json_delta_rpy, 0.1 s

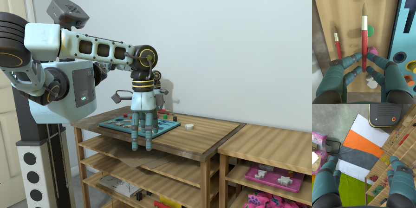R 412 -293 213, 0 0 -100, 0 100 0, 112, tips 19 -66 131, 19 66 131, -19 66 131, -19 -66 131. L 321 618 71, 1 1 -100, -50 -86 -1, 8, tips 18 12 130, 19 -12 130, -19 -12 130, -19 12 130. Base. Camera 537 -926 452, -14 97 -22, 99 13 -4

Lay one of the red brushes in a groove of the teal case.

{"left": {"position": {"x": 5.3, "y": -23.0, "z": -0.1}, "rotation": {"roll": -0.1, "pitch": 0.0, "yaw": 0.0}, "grip": 0.00}}
